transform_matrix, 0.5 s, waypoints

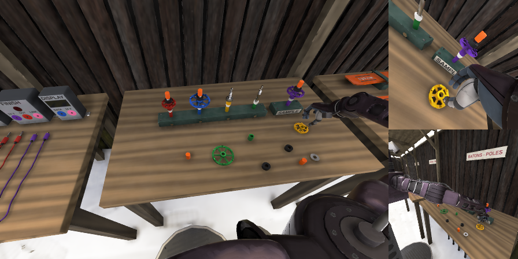R 379 -629 60, 0 0 -100, 96 -26 0, 26, tips 13 20 104, 20 59 105, 5 59 105, -8 34 55, -18 33 50. Base. Camera 121 -29 560, 58 -20 -79, -33 -95 0
matrix: 0.264 0.965 -0.001 0.379 0.965 -0.264 0.002 -0.629 0.001 -0.002 -1.000 0.060; gripper: 0.026; thumb: 0.013 0.020 0.104; index: 0.020 0.059 0.105; middle: 0.005 0.059 0.105; ring: -0.008 0.034 0.055; little: -0.018 0.033 0.050
base: 0.000 0.000 0.000

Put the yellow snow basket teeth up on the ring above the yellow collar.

matrix: 0.254 0.967 -0.004 0.380 0.967 -0.254 -0.004 -0.629 -0.005 -0.003 -1.000 0.039; gripper: 0.027
